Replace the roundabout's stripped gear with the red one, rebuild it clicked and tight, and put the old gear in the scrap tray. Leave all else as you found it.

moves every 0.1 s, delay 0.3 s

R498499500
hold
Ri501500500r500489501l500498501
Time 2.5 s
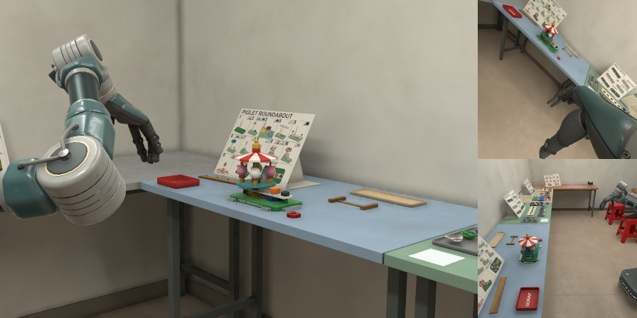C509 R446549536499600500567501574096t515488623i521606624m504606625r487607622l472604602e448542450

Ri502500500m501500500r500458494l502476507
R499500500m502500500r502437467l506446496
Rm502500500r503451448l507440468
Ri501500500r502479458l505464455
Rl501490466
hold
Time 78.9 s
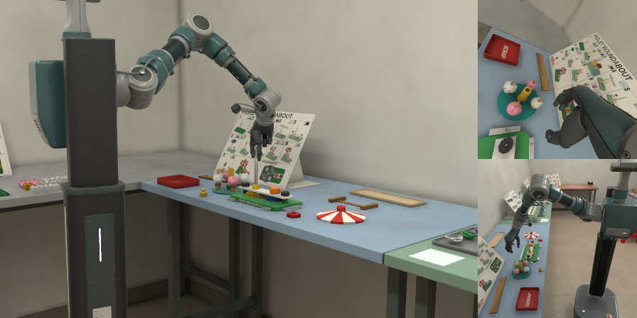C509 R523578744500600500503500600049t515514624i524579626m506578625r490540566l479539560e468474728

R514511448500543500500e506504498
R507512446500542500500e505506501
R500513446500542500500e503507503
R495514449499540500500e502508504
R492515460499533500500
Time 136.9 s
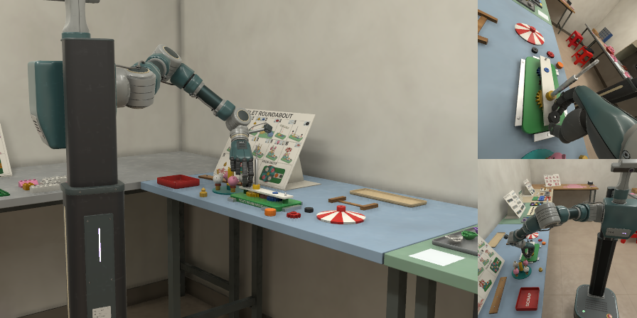C509 R510597729500600500497500400025t514527624i524568625m506566626r490542556l478542551e442500747

R499500498501559501500m500501500r500500501
R499499498501559501500
R499499498501558501500
R498500498501558501500l500500501
R498500498501559501500t501500500m500501500r500500502l501498503
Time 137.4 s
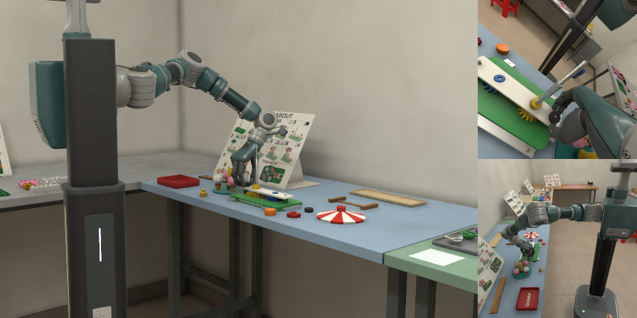C509 R510597729501600500413501451029t514525624i524569625m506569625r490542557l478542551e463502741

R499499499501555500500
R499499498501535500500i499499500l501498503
R499499497501514501500t505503500r500500502l500500502
Rt507504500l500500502
Rt508504500r500500502
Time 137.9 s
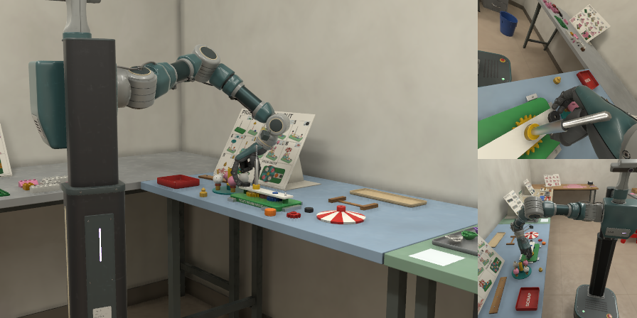C509 R510597729501600500408501538033t510522624i524569625m506570625r490542559l479540554e472498736

R498499497500501500500t507505500i500497500m500498500r500498506l501499504
Rt506507500i500495500m500495500
Rt505507500i500495500
Ri500500499m500495500
Rt505509500i500500499m500495500
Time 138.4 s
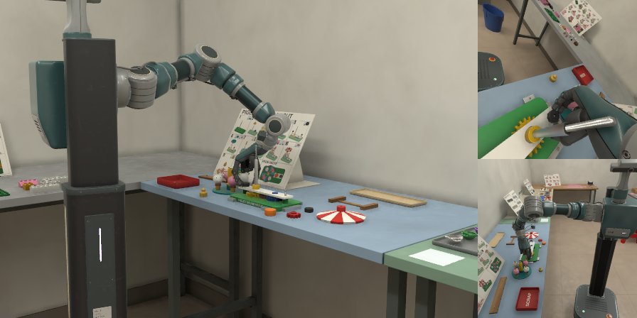C509 R510597729501600500408500540031t510522624i524568626m506568625r490540565l479539559e472498736

Rm500495500
Rt505510500m500501500
Rt506511499m500501499
Rt506512499
Rt506512499i500500501
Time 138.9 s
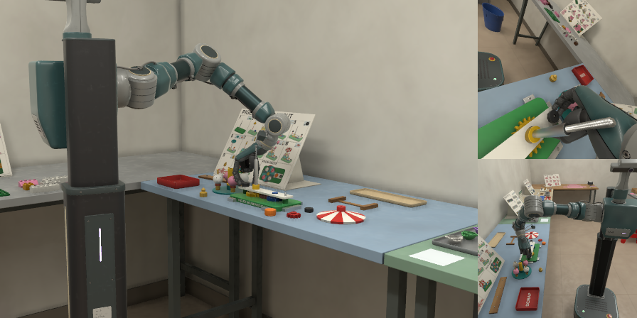C509 R510597729501600500408500540027t509525625i524568625m506564626r490540566l479539559e472498736

Rt506512499
Rt507512499
Rt507513499i500499499
Rt507513499
Rt507514498
Rt508515496i499494499m500497499r500501499
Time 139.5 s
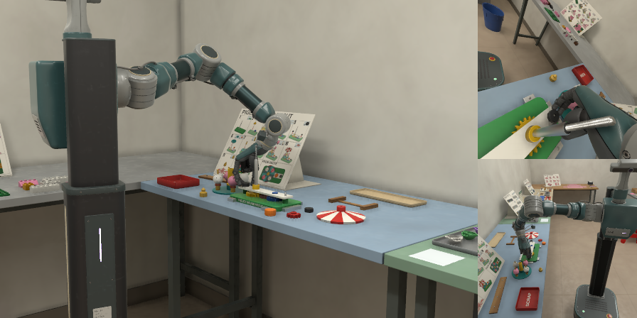C509 R510597729501600500408501540023t508529626i524569626m506565625r490540566l479539559e472498736

Rt509520494i499490498m500494498r500500497l500500498
Rt510525492i499488497m500492497l501500497
R497500497500497501500r500500497
R497499496499478500500r500500497l501501497
R497499495499458500500r500500497
R497499494499445500500r500500497l500500498
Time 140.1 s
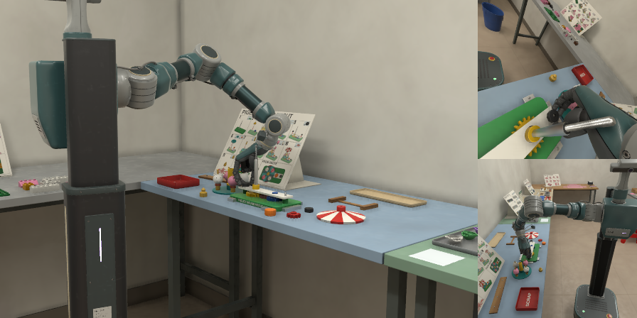C509 R510597729501600501408500540014t506536624i524568625m506561624r490540563l479539557e472498736

R498499492498440500500r500500497l500500498
R500499490498439499500
R503498488497438498500
R505498487497438498500i503489498r499501498l500501498
R510498487497437497500t501506497e459500511
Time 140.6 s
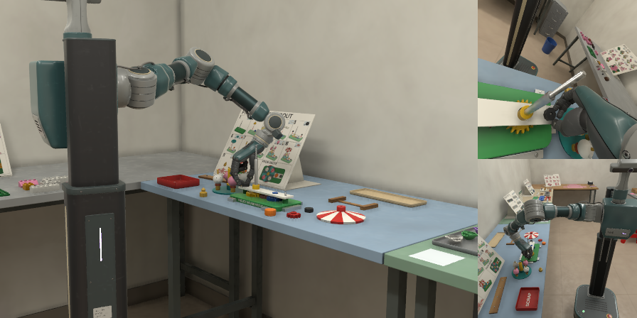C509 R508597733500600503414501449010t515538625i520568625m506557622r491540559l479539553e461501742

R509499495499437497500
R509499500499441497500r500502499l500501499
R508499503499462498500t507501500m500494498
hold
Rr500501499l500501500
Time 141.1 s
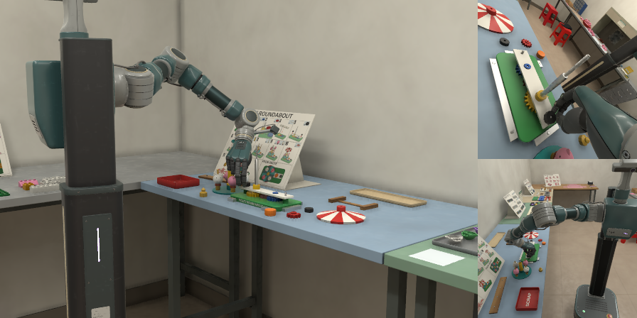C509 R508597727499600501496501400000t509555618i523561624m506563624r490541557l479540551e440499746

R505498506501499498500
R504498505t508499502r500501500
R502497502t508490505i500501500m500496499r500499502l500499501
R500495499t506475507i500508501m500504500r500498506l501498505
R499492499t504466507i501513501m500509500r500498508l501497506
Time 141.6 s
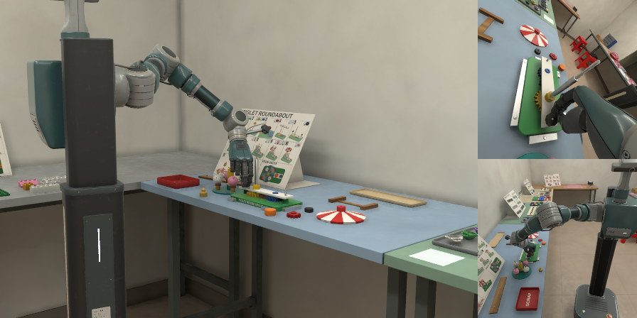C509 R509597727499600499518499402000t508557617i523560624m506564625r490543556l478542551e437498747

R500489502501501499500t505464506m500509500r500499507l501498506
R501491504501505499500t509467504
R502494501500512500500t506486501r500500502
R501497500501525500500t502499500i500501500l500500501
R501499500501538500500t499505500
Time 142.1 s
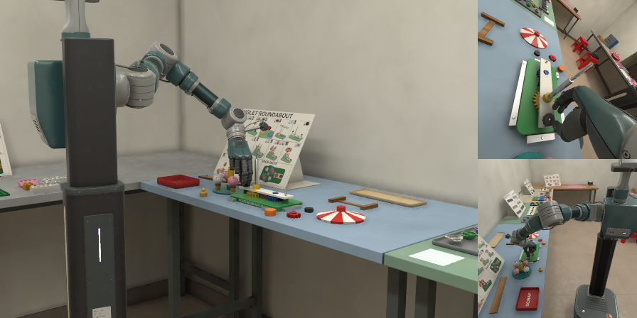C509 R509594728500600500518500402034t512524624i524572625m506572625r490540564l479539558e436496746

R502500501501548501500
R502500501501554501500
R501500500501557501500
R499499498501557501500
R498499498501557501500
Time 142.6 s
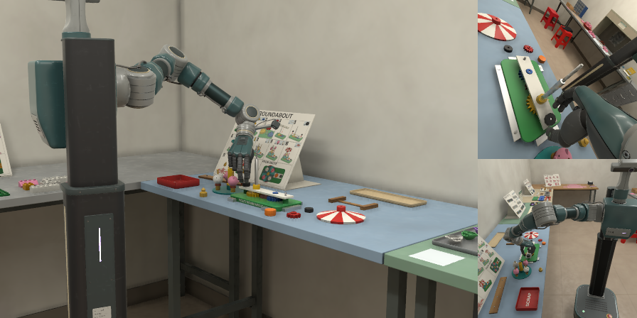C509 R510593729501600500457501409039t515519624i524573625m506573625r490540566l479539559e452500745

R498499498501557501500
R499500498501554501500
R499500497501549501500
R499500498501539500500
R499500498501527500500
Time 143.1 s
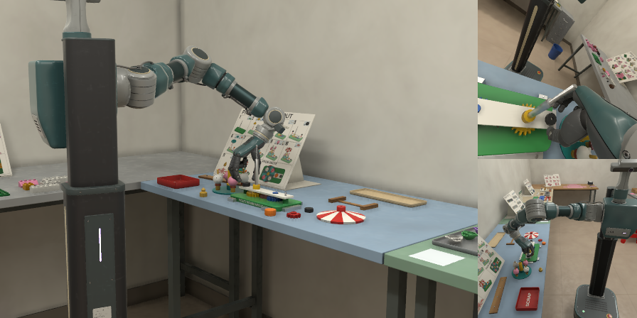C509 R510593729500600500401500490038t515520624i524573625m506573625r490540566l479539559e468498738

R499500498501514500500
hold
hold
R501506501500499500500t500502500i500498500m500498500
R502512502500498500500t500504500i500496500m500496500
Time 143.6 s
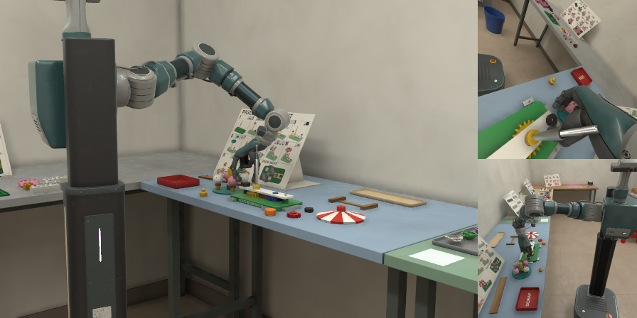C509 R509594728500600500409500541038t515520624i524573625m506573625r490540566l479539559e471496736

R501509501t500504500i500496500m500496500
R499503499t500504500i500496500m500496500
Rt500504500i500496500m500496500
Ri500496500m500496500
Rt500504500i500496500m500496500
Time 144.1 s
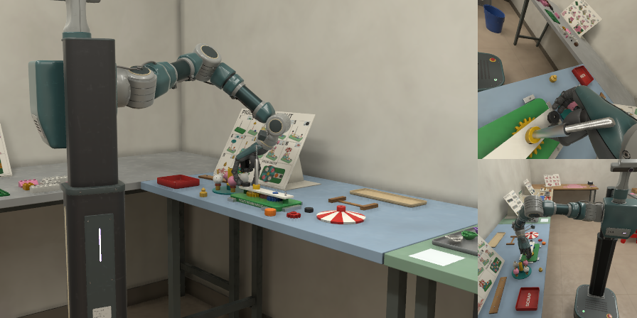C509 R510597729500600500408500539031t515523624i524569625m506569625r490540566l479539559e473498736

Rt500504500i500496500m500496500
Rt500504500i500498500m500495500
R500500499500499500500t500501500i499500500m500499500
R500500499500497500500t501509498i499496499m500497498r500500499
R500500499500493500500t501517495i499491498m500493497r500500497l501501498
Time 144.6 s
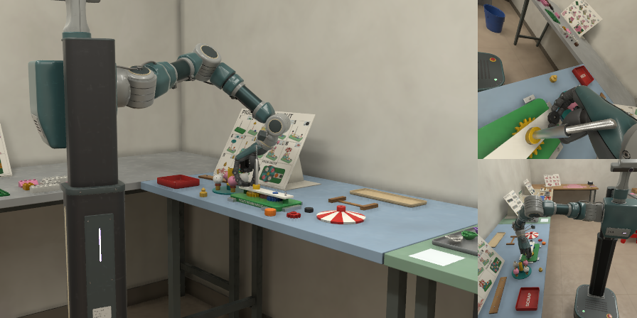C509 R510597729500600500408500539022t515527624i524564625m506564625r490540566l479539559e473498736

R500500499500485500500t502522492i498488496m499490495
R499500499500476500500t501521493r500500497l501500497
R499499499500464499500t501521493i498487496m500489496r500500497l500500498
R499499499500454499500l500500498
R500499499500449499500m500490496r500500497l500500498
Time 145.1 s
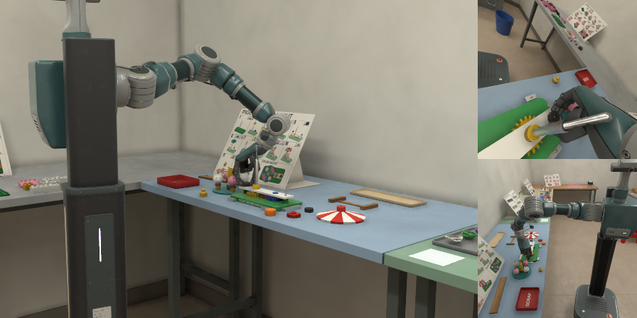C509 R510597729500600500403500524018t516530624i524564625m506562625r490540563l479540557e472499737

R500499499500448500500
R500499499499447499500r500501497l500501498
R500499499499447499500
R500499500500447499500
R500499500500448499500t501521493r499501498l500501498
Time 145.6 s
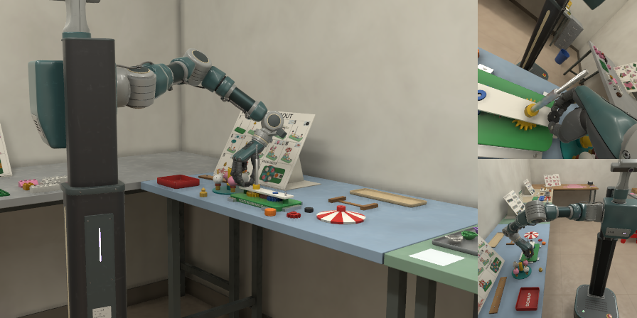C509 R510597729500600501418500442018t516530624i524564625m506562625r490540559l479539554e460502743

R500499499500448499500e460492506
R500498500500451499500
R500498500500468499500
hold
hold
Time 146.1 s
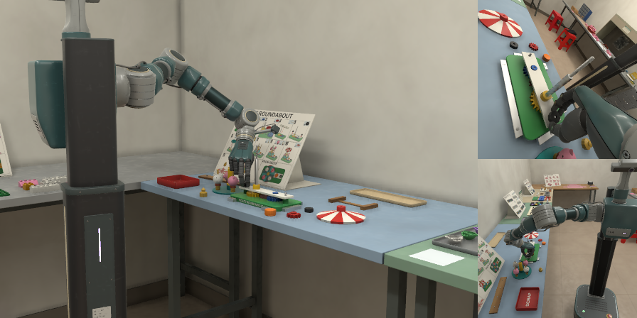C509 R510597729500600500500500400018t514530624i524564625m506563625r490542556l478541551e439499747

hold
Rt501510497i499494498m500494498
R500499500501503499500t501500500i500500501m500499500
R500499500501507500500t500499500i500501500m500501500
R500499500501513500500t500499500i500501500m500501500
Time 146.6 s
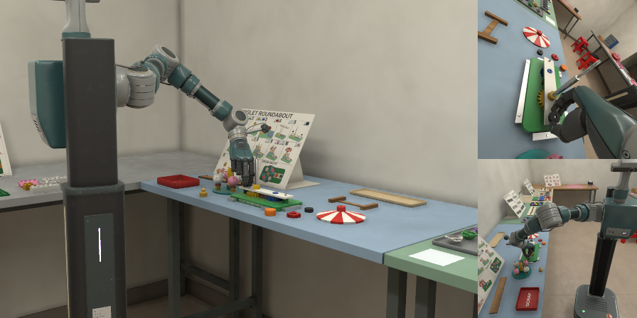C509 R510597729500600500519500402018t514530624i524564626m506563625r490542556l478541551e437499747

R501500499501528500500t500498500i500502499m500501499
R500500499501542500500t500497500i500502499m500502499
R500500499500549500500t501496500i499504499m500504499r500500503l500500502
R500500498500550501500i499503500r500499503l500499503
R500499498501550501500r500499507l501498506
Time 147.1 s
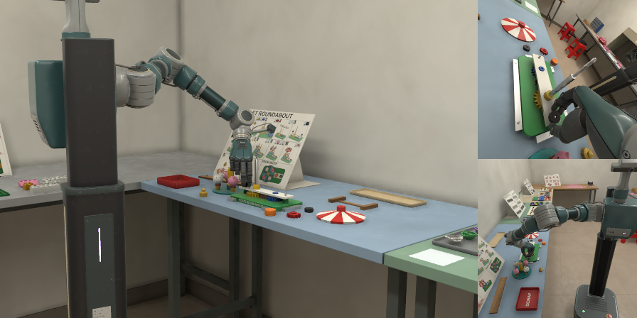C509 R510597729501600500480500402025t514527624i525567625m506567625r490542556l478541551e445501746

R500499498501550500500
R499500498501550500500i500499500l500500503
R499500498501550501500i500499500r500500502l500500502
R499499497501550501500r500500502
R500499498501549500500r500500502
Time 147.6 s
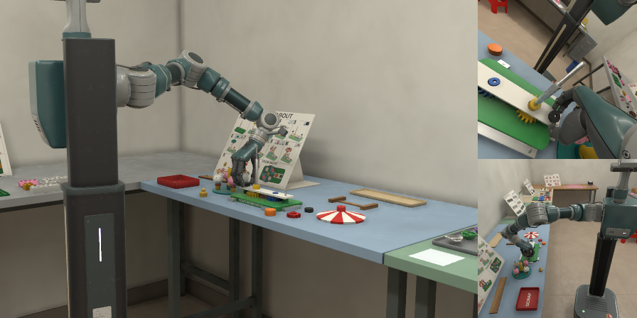C509 R510597729501600500411501455030t515525624i524570625m506570625r490541563l478539557e463503741

R499500498501542500500l501500501
R499500498501533500500
R500499499501519500500
hold
hold
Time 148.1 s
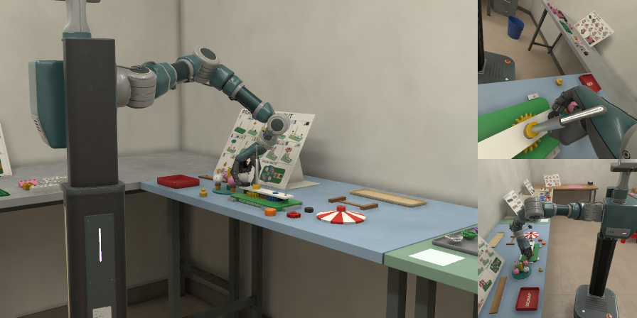C509 R510597729500600500406500533030t515525624i524569625m506570625r490541566l479539559e472499736

R499500498
R499500498500500500500t500502500i500497500m500498500
Rt500504500i500495500m500496500
Ri500495500
Rt500503501i500501500m500496501
Rt500498500i500501499m500496500
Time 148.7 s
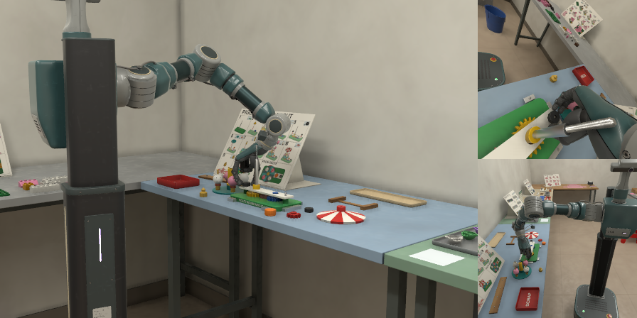C509 R510597729500600500408500539027t515526624i524568626m506568625r490541566l479539559e472498736

Rt500498500m500495500
Rm500495500
Rt500503499i500499500m500499499
Rt501510498i499496499m500497498r500500498l500500498
Rt501515496i499493499m500495497r500500497
R499499499500496500500t501510498i499496499m500495498r500500497l501500497
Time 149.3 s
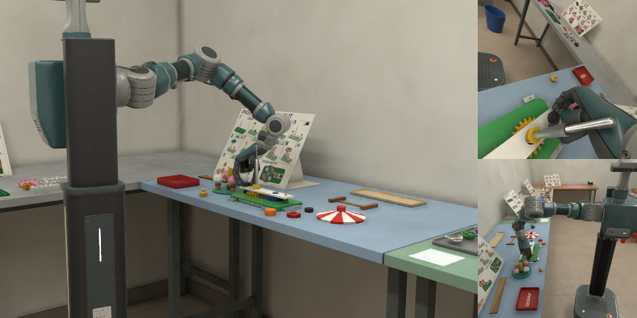C509 R510597729500600500408500539024t515527624i524568625m506563626r490541566l479539559e472498736

R499499499500478500500i500496499m500494498r500500497
R499499499500457499500t501510498r500500497l501500498
R499499499500445499500r500500497l500500498
R499499498499441499500i499495499r500500497l500500498
R499499498499441500500t500511497m500493498l500500498
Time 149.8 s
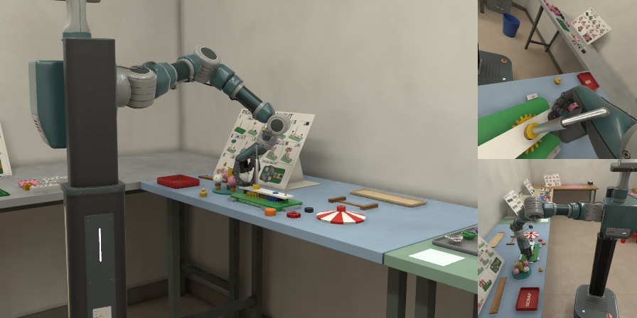C509 R510597729500600501400500508019t515530624i524566625m506563625r490541561l479539556e470500737

R499499499499441500500i499494499m500493497r500501497l500501498
R500499499500440500500t500513496l500501498e462499512
R500499499500440499500
R500498499500440499500t501514496i500493498m500492497r500501499l500501499
R500498499500444499500
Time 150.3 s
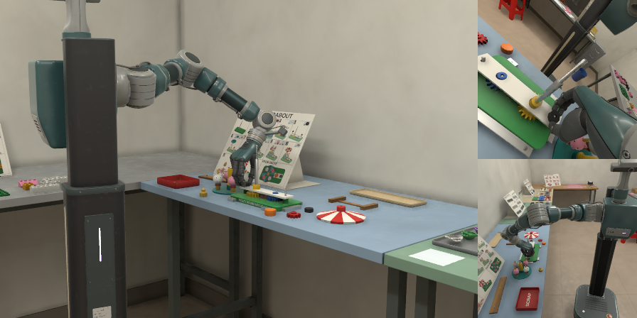C509 R510597729500600500446500416019t515530624i523566625m506563625r490541557l479540552e453502745

R501498499500465499500r500501499l500501499
R501498500500487499500r499501499
hold
hold
R501498500501502499500t501507498i499497499m500495498
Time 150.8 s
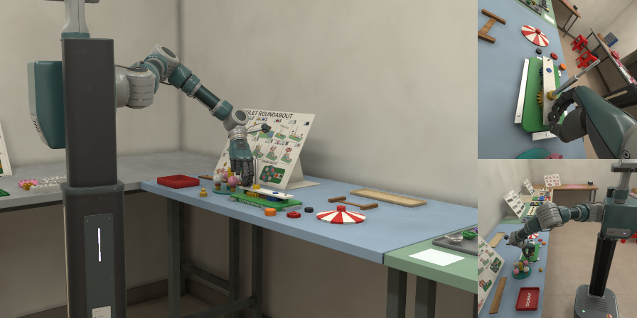C509 R509597729499600500519500402019t515531624i524566625m506563625r490542556l478542551e437498747

R502499500501503499500t501500500i500499500m500499500r501500500
R502499500501507499500t500499500i500501500m500501500
R501499500501514499500t500499500i500502500m500502500
R501499499501528500500t501498500i500502500
R501500499501542500500t501497500i500503500m500502499
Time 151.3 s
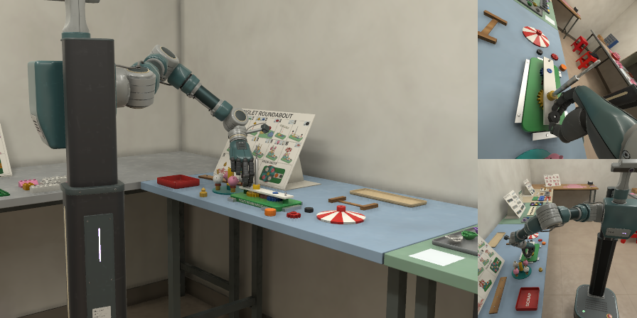C509 R510597729500600500516500401022t514529624i524566625m506565626r490543556l478542551e437499747

R500500499501550500500i500502500
R499500499501551501500i500499500m500501499
R499499498501551501500
R499499498501551501500
R499500499501551501500t500499500r499499501l500499501
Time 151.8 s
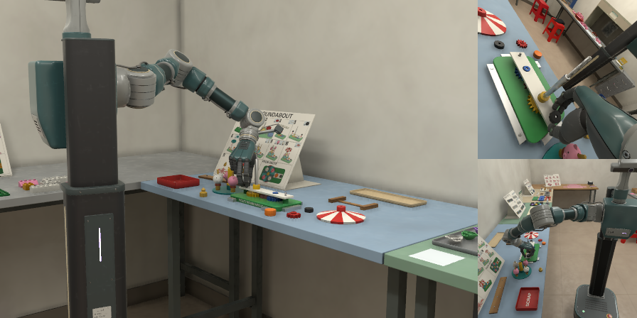C509 R510597729501600500448500414028t515526624i524569625m506568625r491543556l478542551e452503745

R499500499501551501500i500501500m500501500r499500503l500499504
R499499498501551501500t500499500r500499504
R499499498501549501500t500499500
R499499498501542500500r500500503l500500502
R499500499501534500500r500500503
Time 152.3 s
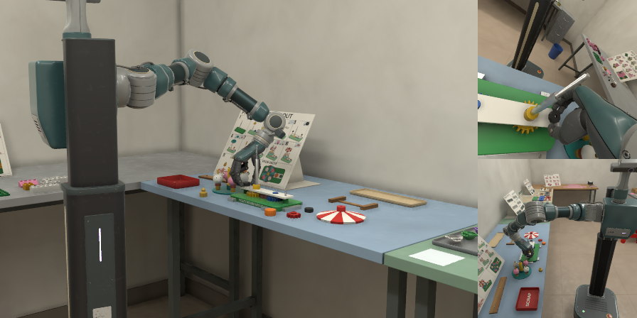C509 R510597729500600500401500488029t515525624i524569625m506569625r490542559l478541554e468502739

R500500499501520500500r500500503l500500502
Ri500501500
Rr500500502l501500501
Rl501500501
R499499499t501499501r500499501
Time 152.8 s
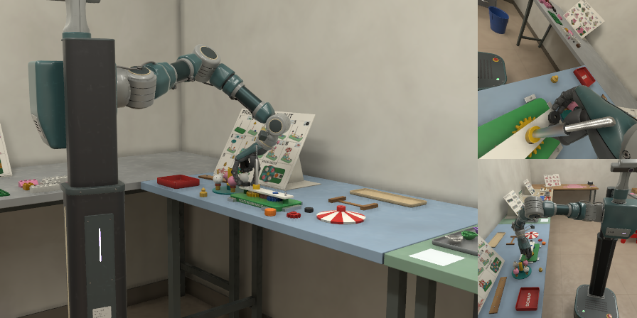C509 R510597729500600500407500537029t515525624i524569625m506569625r490541563l478541557e472499736

Rt500501500i500498500m500498500r500499502l501498502
Rt500504500i500496500m500496500
Rt500505500
Ri500496500m500496500l500500501
Rt500499500i500496500m500496500
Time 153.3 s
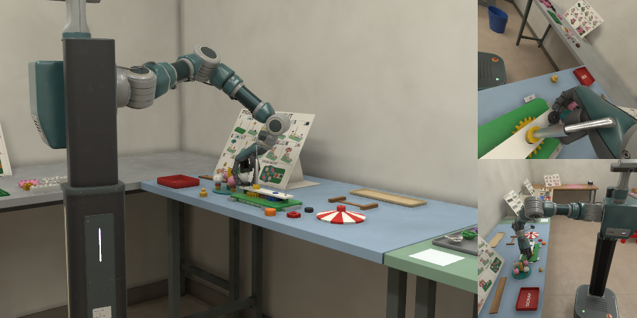C509 R510597729500600500407500537027t515526624i524568625m506567625r490540566l479539559e472499736

Rt500499500i500501500m500499500
Rt501507498i499499499m500499499r500500499l500500499
Rt501515496i499496498m500497498r500500497l500500497
R500500499500496500500t502519495i499492498m500494498l501500497
R499500499500478500500t501516495r500500497
R498499499500457500500t501515496m499493498r500500497l501501497
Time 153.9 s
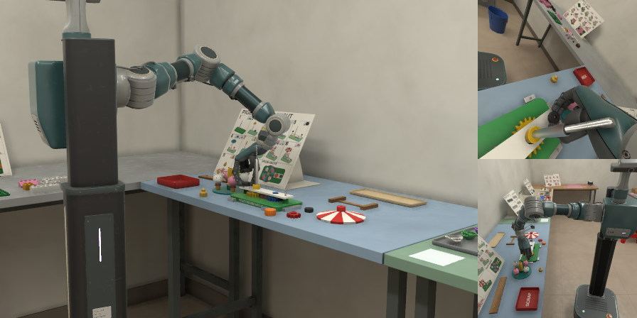C509 R510597729500600500407500537021t515529624i523565625m506564625r490540565l479539558e472499736

R498499499500445499500r500500497
R499499499499442499500r500500497l500500498
R499499499499441499500r500500497l500500498
R499499499499441500500
R500499499500441500500
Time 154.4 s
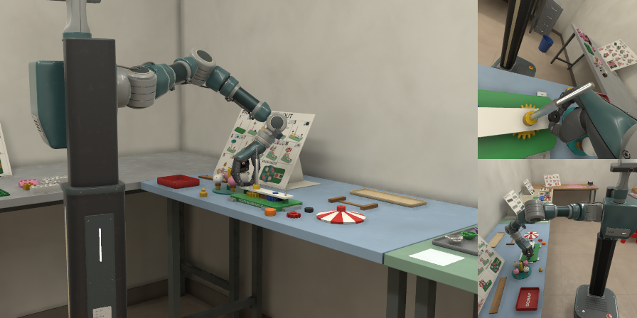C509 R510597729501600501406501465019t515530624i524565625m505563625r490540560l479540554e465502741

R500499499500441499500r499501498l500501499e459495510
R500498499500441499500
R500498499500445499500
R500498499500465499500r500501499l500501499
R500498500500487499500
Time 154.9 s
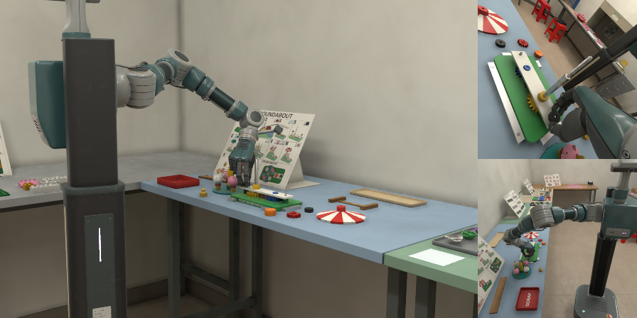C509 R510597729500600501488501401019t515530624i524565625m505564625r490541557l479541552e444500747

hold
Rt501514495r500502499
Rt501511497i499494498m501495498r500501499
R501499499t500504499i500498499m500498499r500499500
R501499499500503499500t500499500i500501500m499500500
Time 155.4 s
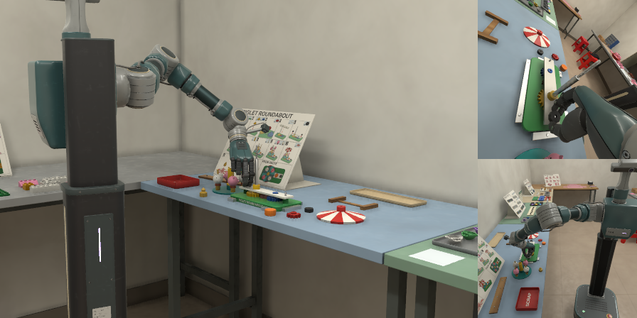C509 R510597729500600500519500402019t515531624i524565625m505564625r490542556l478542551e437498747

R501499499500507500500t500499500i500501500m499501500
R500499499501513500500t501498500i500502500m500502500
R500500499501527500500t501498500i500503500m500502500
R500500499501541500500t500497500i500503500m500503500
R500500498500548501500t500498500m500502500
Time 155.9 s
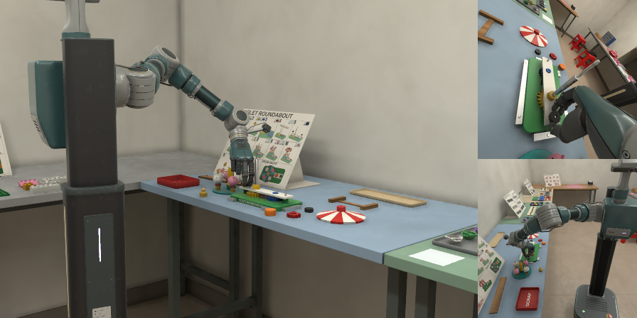C509 R510597729500600500510500400023t514529624i524567625m505567625r490541556l478542551e438499747

R500500498500549501500t500498500m501501500r500499502l500500502
R499499498501549500500t500498500r500499506l500499503
R499499498501550500500
R499500498501550501500l501497503
R499500498501549501500r500501503l501498503
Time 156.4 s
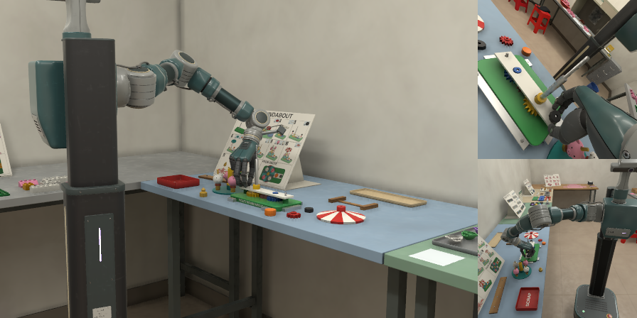C509 R510597729501600500434501425029t515525624i524570625m506569625r490540559l478541553e456503744

R499500498501549501500m500501500r500500502l501499503
R499500498501548501500r500500502
R499499498501541500500r500500502l500500502
R499499499501533500500t501500500
R499499498501519500500t503501500
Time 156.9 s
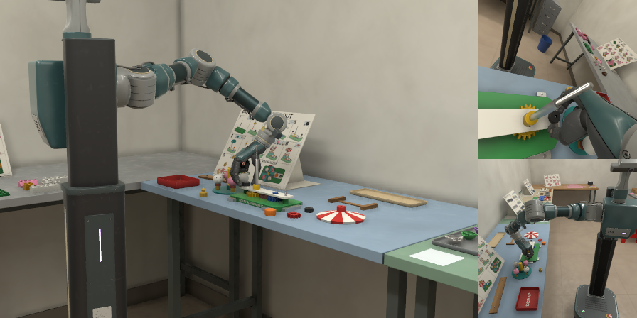C509 R510597729500600500400500504031t514524624i524570625m506570625r490540564l479539557e470501738

Rt504502500
Rt506503500
Rt507504500l500500501
hold
Rt508505500
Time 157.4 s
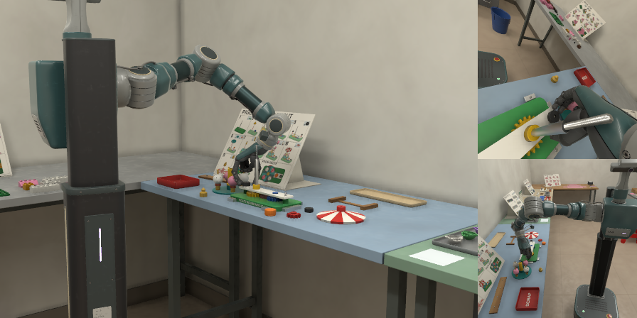C509 R510597729501600501406500535033t511521624i524570625m506570625r490540566l479539559e472499736

Rt508506500
Rt509506500
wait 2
R498499497t504503499i500496500m500495500
R498498497t502502499
Rt502502500i500496500m500495500
